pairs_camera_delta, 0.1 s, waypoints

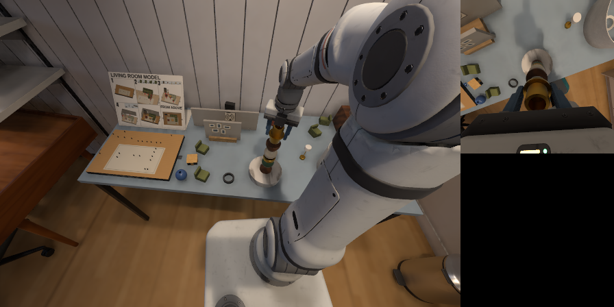R 170 -73 626, 0 59 80, 92 32 -24, 55. Base. Camera 752, 0 -60 -80

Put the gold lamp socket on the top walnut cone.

position x=+2 y=-1 z=+6 rotation rx=+0.2 ry=+0.3 rz=+0.6 grip=-10 | base forward=+0 left=+0 turn_left=+0.0
